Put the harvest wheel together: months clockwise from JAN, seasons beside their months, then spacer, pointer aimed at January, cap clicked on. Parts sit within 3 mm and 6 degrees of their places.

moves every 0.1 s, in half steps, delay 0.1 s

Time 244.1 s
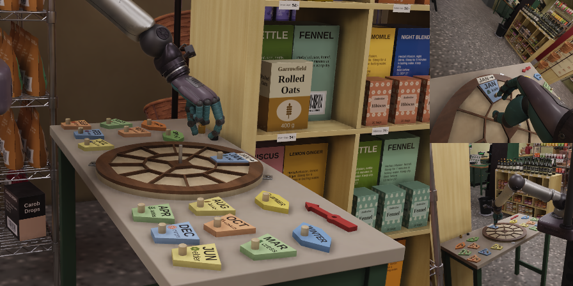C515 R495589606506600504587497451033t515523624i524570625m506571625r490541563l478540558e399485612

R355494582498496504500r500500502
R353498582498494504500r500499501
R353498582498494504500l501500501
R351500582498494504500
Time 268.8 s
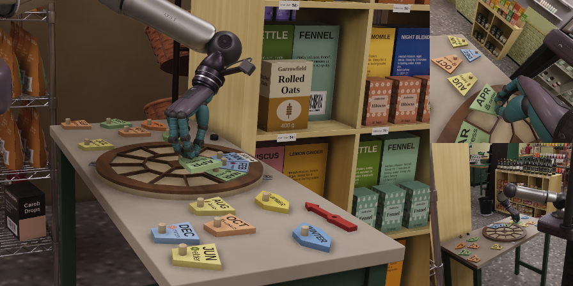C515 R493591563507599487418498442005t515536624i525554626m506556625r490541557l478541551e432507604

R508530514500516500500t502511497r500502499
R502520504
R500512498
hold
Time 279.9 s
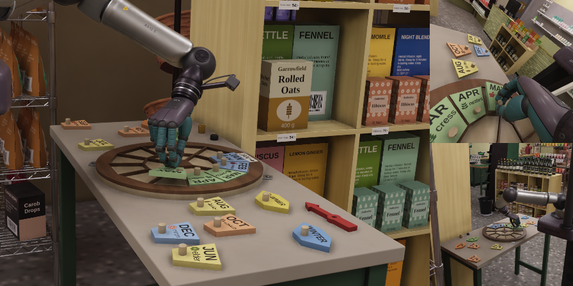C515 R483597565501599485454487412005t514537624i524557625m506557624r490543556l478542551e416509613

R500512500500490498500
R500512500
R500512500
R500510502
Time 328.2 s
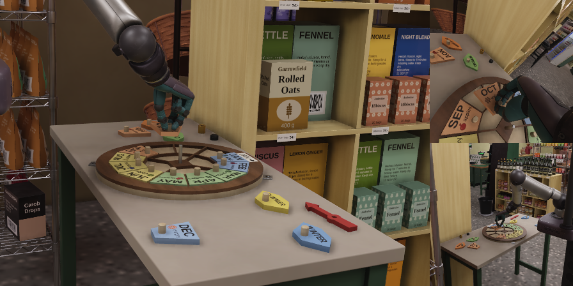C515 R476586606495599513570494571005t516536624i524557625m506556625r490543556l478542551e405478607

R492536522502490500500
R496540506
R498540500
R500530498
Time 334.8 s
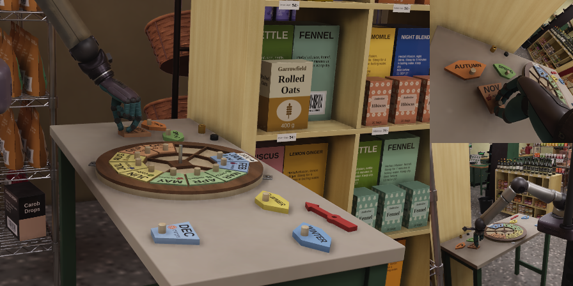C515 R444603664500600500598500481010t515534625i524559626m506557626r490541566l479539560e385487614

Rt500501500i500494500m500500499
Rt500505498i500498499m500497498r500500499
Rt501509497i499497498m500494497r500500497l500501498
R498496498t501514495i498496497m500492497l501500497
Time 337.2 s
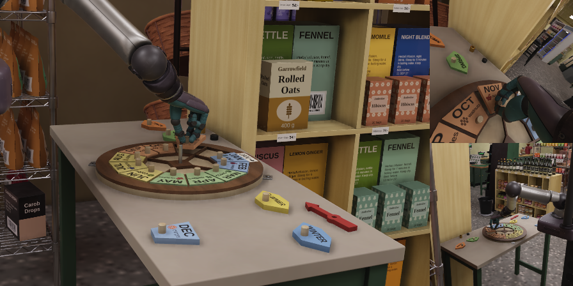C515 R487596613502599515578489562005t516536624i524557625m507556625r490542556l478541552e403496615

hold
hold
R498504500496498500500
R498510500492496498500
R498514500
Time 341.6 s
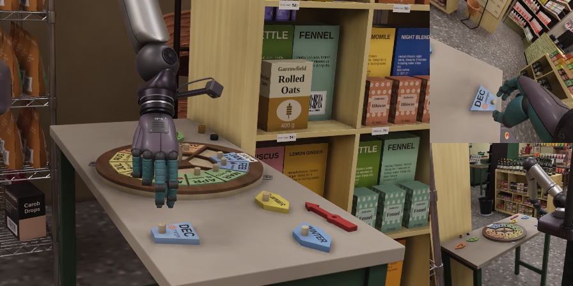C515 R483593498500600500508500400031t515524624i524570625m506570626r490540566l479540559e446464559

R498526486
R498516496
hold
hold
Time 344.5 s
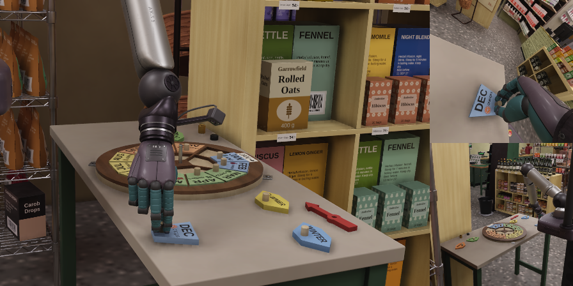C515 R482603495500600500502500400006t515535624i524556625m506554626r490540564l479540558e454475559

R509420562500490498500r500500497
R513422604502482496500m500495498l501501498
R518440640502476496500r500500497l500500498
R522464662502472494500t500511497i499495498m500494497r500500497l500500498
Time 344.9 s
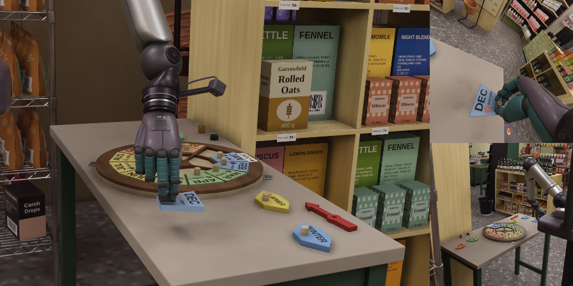C515 R484591507502600500509500400005t515535624i524556625m506554626r490540561l479540556e445464560

R522484672504472494500t501512496m499493497l500500498e443484565
R524494676504470494500r500501497l500501498e451494561
R524498676504470494500l500501498e457500555
R522498676504470494500l500501498
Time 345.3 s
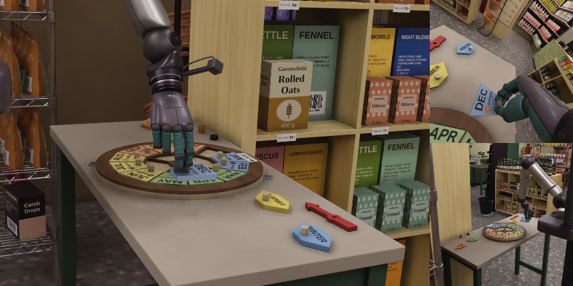C515 R489588538505600503527501404004t516536624i524557625m506553625r490541557l478541553e433460573

R522500676506470494500
R524500676506470494500t500511497i498494498r500501499l500501499
R524500676506470494500
R524500676506470494500e483524542
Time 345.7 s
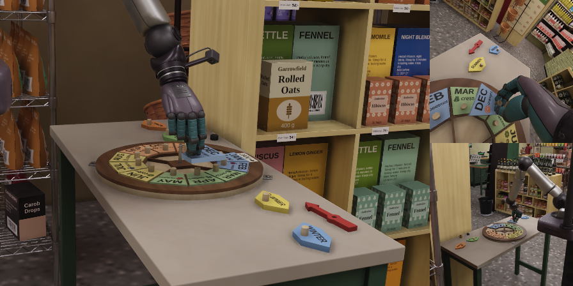C515 R492588564507600506541502409004t516536624i524557625m506553625r490541556l478542551e428461580

R524504674506470496500r499502499e490530540
R524512672506470496500e497538542
R522520656506472496500e501546544
R518528632506476496500e504550540
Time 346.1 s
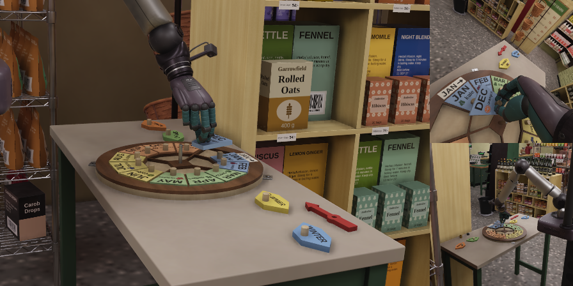C515 R497589593508599509556503417004t516536624i524557625m506553625r490543556l478542551e426465587

R511532592504484496500
R507532552
R502526522
R500518504
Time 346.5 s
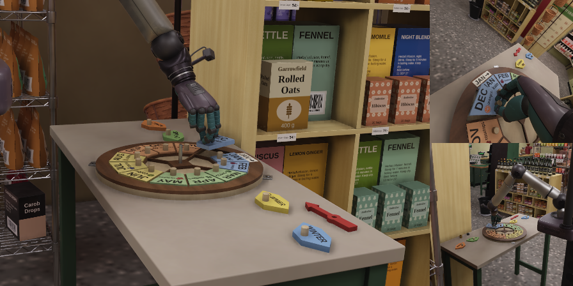C515 R499595608509599512563504422004t516536624i524557625m506553625r490543556l478542551e427474594

hold
R500502498t499511497m500494497
R500500498
hold
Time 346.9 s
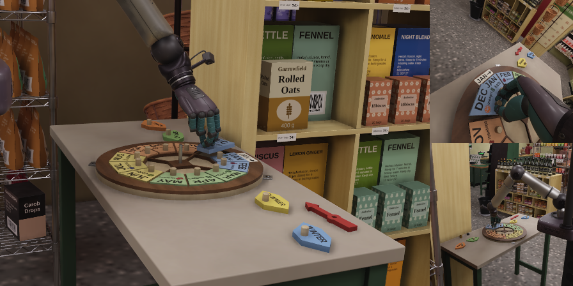C515 R499596608509599512563504422004t516536625i523557625m506553625r490543556l478542551e427475594

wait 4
R500498496
hold
hold
R500504498498492502500
R498510498496486502500
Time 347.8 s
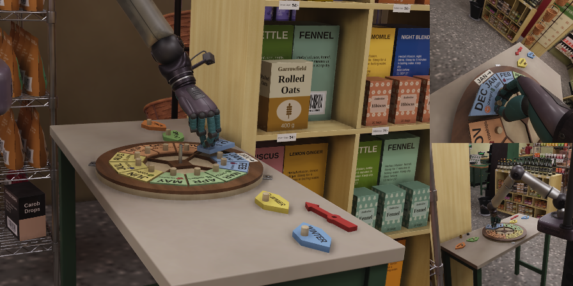C515 R499596608509599512563504423004t515536625i523557625m506553626r490543556l478542551e427475594

R498514498496488502500
R498514498
R498510496t498511496i499494498m500494496
R496508494498498500500
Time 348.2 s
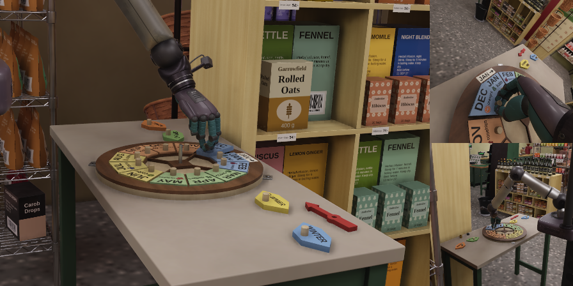C515 R499599608507599511568503426004t515536625i524557625m506553625r490543556l478542551e427477595

R498506496492498506500
R500506500486500510500
R502506502486500512500
R502504502488500508500
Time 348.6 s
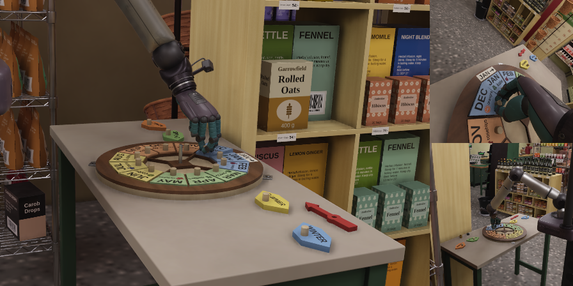C515 R499600608503600505568501427004t515536624i524557625m506553625r490543556l478542551e430479595

hold
hold
hold
hold
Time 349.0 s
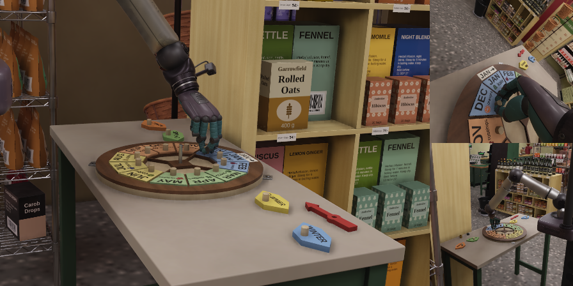C515 R499600608501600502568500427004t515536624i524557625m506553625r490543556l478542551e430480595

R500500498t499508498i499496499m500495498
R500502498t499503499i500499499m500498499
R500500498t500499500i500501500m500501500
R500498498t500497500i500503500m500504500
R500488498t500495500i500505500m500505500
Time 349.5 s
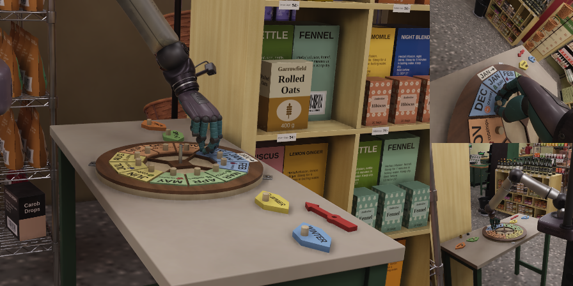C515 R499600608501600502568500427008t516534625i524558625m506555625r490543556l478542551e430480595

R500476496t499487500i501514500m500517500r500498504l501498503
R506452482t499490500i500511500l500499503
R514432462500498500500t500494500m500510500r500498507l500499504
R529432426500494502500i499501500r500500504l500499502e509440448
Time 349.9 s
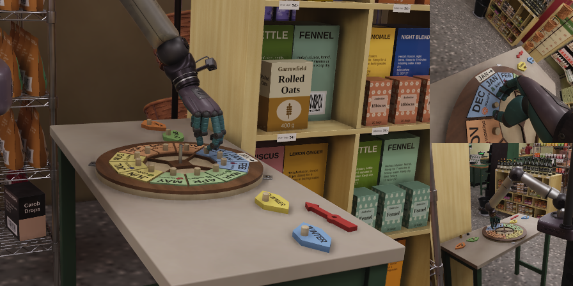C515 R500596607501600502568500427031t515523625i524570625m506570625r490541559l478541554e430478594

R543446391500490502500r500500503l501498504e519444438
R552468365500490500500r500500502e529458436
R558484353498488500500r500500502l501499503
R558492349498488500500r500500502
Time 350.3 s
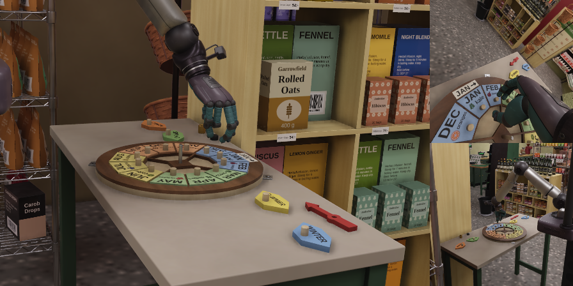C515 R507588590501600502571501430032t515523625i524570625m506570625r490541564l478539558e432469585

R560496347500488500500r500500502
R560498345500488500500l500501501
R560500345500488500500
R560498345500488500500e551502423
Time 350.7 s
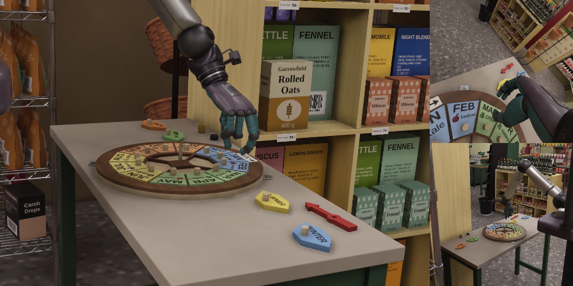C515 R517588565500600501576501435032t515523625i524570625m506570625r490541566l478539559e438466575

R560498345498488500500e553504415
R560498345498488500500e553506405
R560498345500488498500e553510397
R560500345500488498500e549514385
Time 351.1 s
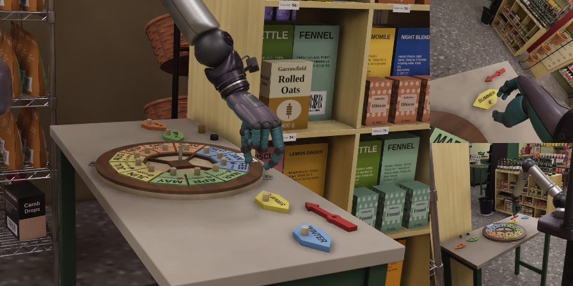C515 R527587540499600500581501441032t515523625i524570625m506570625r490541566l478539560e447466562

R560502345500488498500
R560510347498488500500
R558518351498488500500
R548530371500490498500
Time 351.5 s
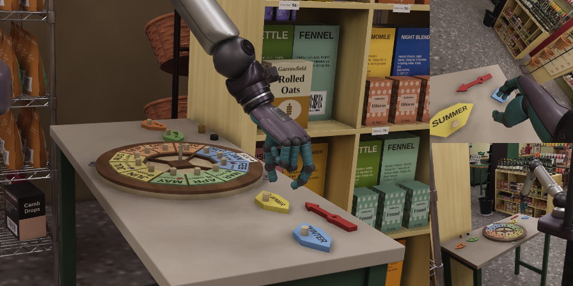C515 R538589513499600500585501447032t515523625i524570625m506570625r490541566l478539560e456471536

R539536398500492498500
R523536436
R512534468
R504524490
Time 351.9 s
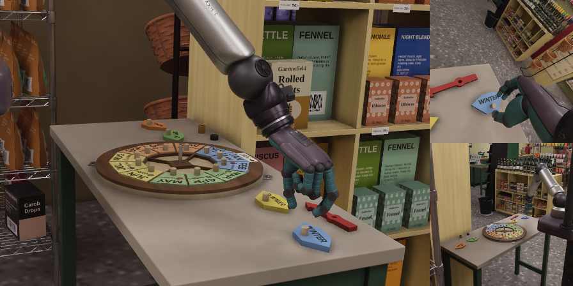C515 R543595500500600500587500450032t515523625i524570625m506570625r490541566l478539560e459477524

R500514498
R498506500
hold
hold
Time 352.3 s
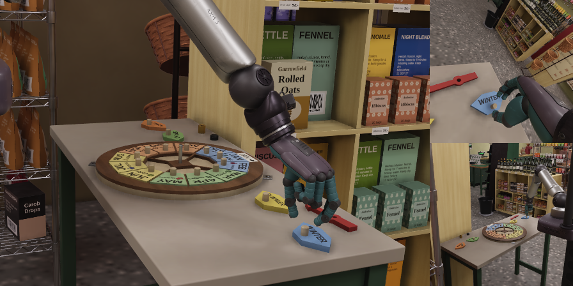C515 R544597499500600500587500450032t515523625i524570625m506570625r490541566l478539560e461479524

R498500500
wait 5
R496498502
hold
hold
R498498502
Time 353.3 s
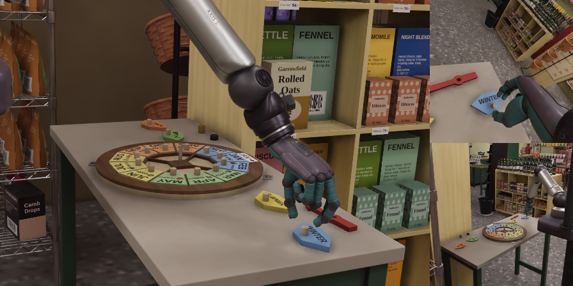C515 R543598499500600500587500450032t515523625i524570625m506570625r490541566l478539560e461480525

hold
hold
R498510502t500506500i500495500m500495500
R498522502
R498530502t500506500i500495500
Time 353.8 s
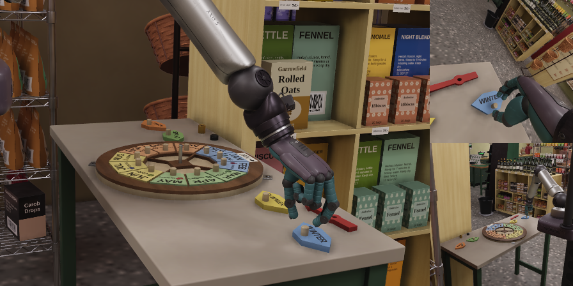C515 R543599499500600500587500450025t515527625i524566625m506567625r490541566l478539560e462481526

R498530500t500505500i500495500m500495500
R498522500t500505500i500495500
R498514500t500505500i500495500m500495500
Rt500505500i500495500m500495500
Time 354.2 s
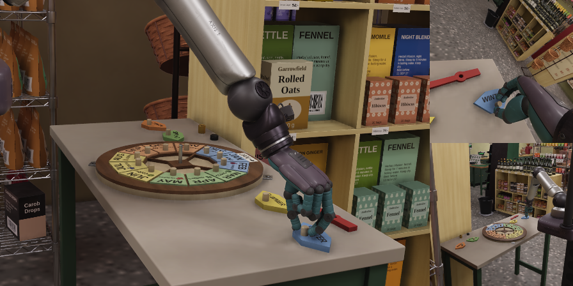C515 R543603499500600500587500450013t515533625i524561625m506562625r490541566l478539560e463484527

Rt500505500i500495500m500495500
Rt500505500i500494500m500495500
Rt500506500i500494500m500500499
Rt500501499m500501499
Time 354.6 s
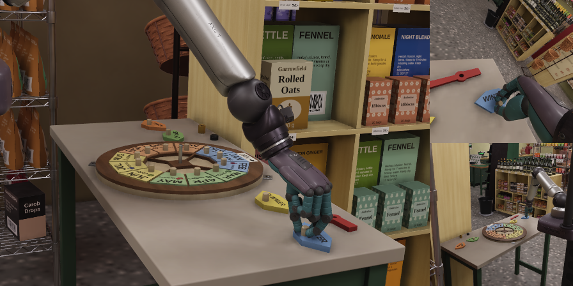C515 R543603499500600500587500450007t515535625i524556626m507559626r490541566l478539560e463484527

Rt500507498i499498499m500497499
R498496500t501511496i499497498m499493498r500500498l501500498
R498484500t501514495i498495497m499492497r500500497
R494462508t501512496i499496498m500494498l501500497
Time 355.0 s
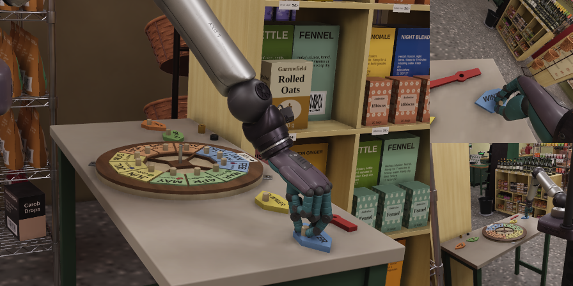C515 R543603499500600500587500450005t515537625i524555626m506559625r490541565l479539559e463484527

R486432522500498498500r500500497
R469418552500496498500t500510497r500500497l501500498
R451420587502494496500i499495498m499493497l500500498
R433442617502494494500t500511496r500500497l500500498
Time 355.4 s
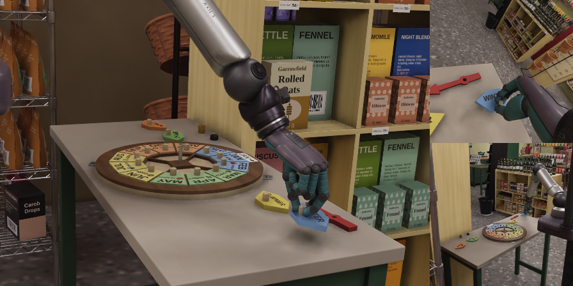C515 R541593504501600500587499451004t516537625i524555625m507559626r490541561l479539556e460477529

R424466635502494494500t501512496m499492497l500500498
R420484643502494494500r500501497l500501498
R418492643502494492500r500501497l500501498
R418496643502494492500t500512496l500501498e416518685
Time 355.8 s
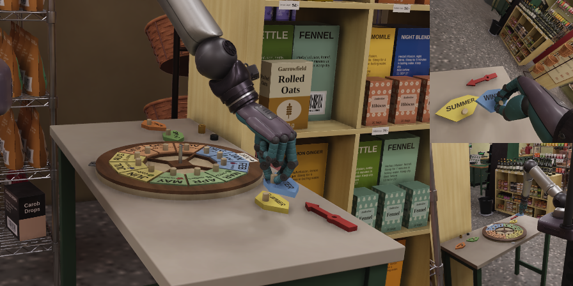C515 R529588526504600501589497454004t516538624i524554625m506558626r490541558l478540553e451469555

R418496645502494492500e404522669
R418496645502492494500r500501499l500501499e394522647
R418498645504492494500e386522627
R418498645504492494500e379522611
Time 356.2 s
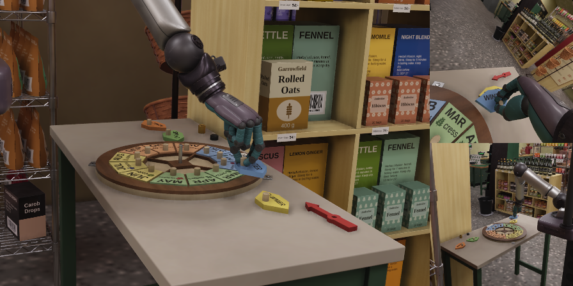C515 R514588553509600503591493458004t516538624i524554625m506558626r490542556l478541551e432473589

R418500645504492492500e375520596
R418504645502492492500e373522584
R420512643502494494500e377528572
R426520629502494494500e389536561
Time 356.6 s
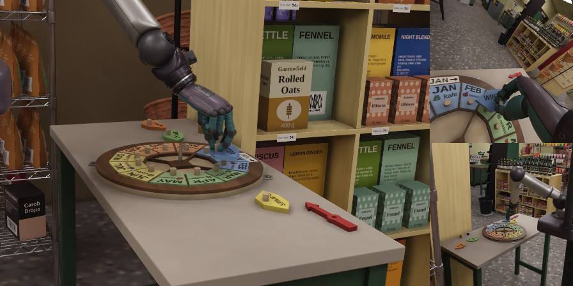C515 R503588574513599505592490461004t516538624i524554625m506558626r490542556l478542551e416475601

R439530607e409542549
R455534575502496496500
R475534542
R488526518502498500500
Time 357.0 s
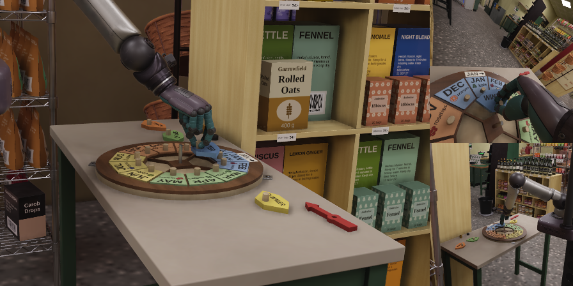C515 R493593592515599506592488464004t516538624i524554625m506558626r490542556l478542551e399484611

R496518504
hold
R498504498
hold
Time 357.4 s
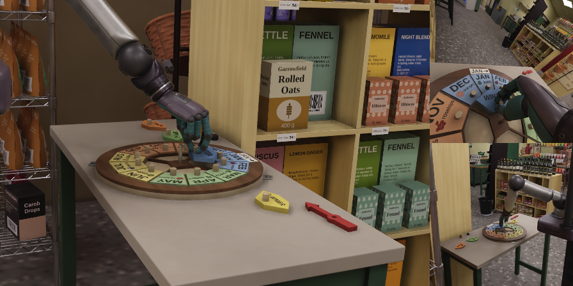C515 R493596593515599506593488464004t516538624i524554625m506558626r490542556l478542551e399486612

hold
Rt499511496m500492496r499501499
R500498498
hold
hold
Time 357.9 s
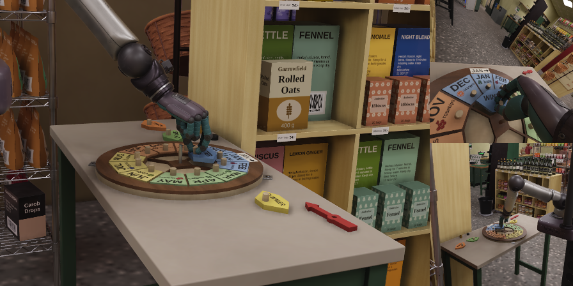C515 R493596593515599507593488464004t516537624i524554625m506558625r490543556l478542551e399486612

hold
hold
R500498496
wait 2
R500504498498492500500
R498510500498486502500
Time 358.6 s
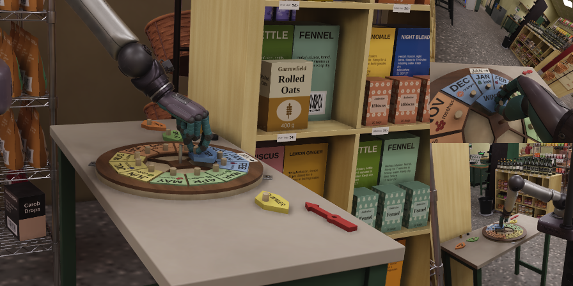C515 R493596593515599507593488464004t515537624i524554625m506558625r489543556l478542551e399486612

R496514500498486502500
R496514500
R496512498
R496508496
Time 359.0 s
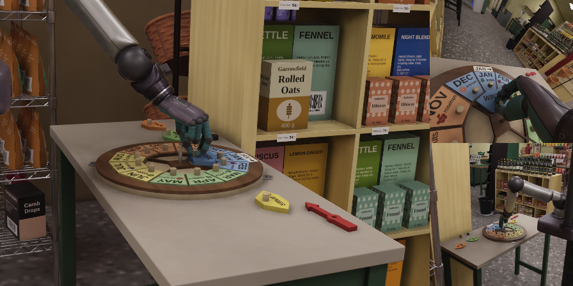C515 R493598593514599506595489471004t515537624i524554625m506558625r489543556l478542551e399488613

R498508498496500508500
R502506500492500518500
R506504502490500520500
R506502500492500516500
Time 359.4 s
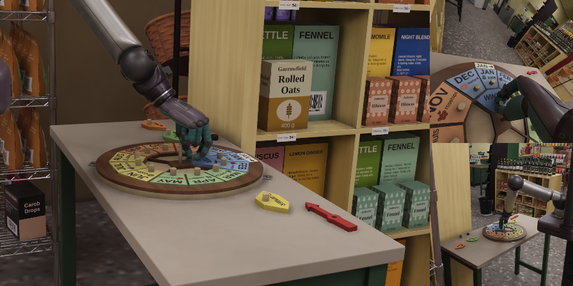C515 R492600593508600504595493471004t515538624i524554625m506558625r489543556l478542551e403486611

R504500500
hold
hold
hold
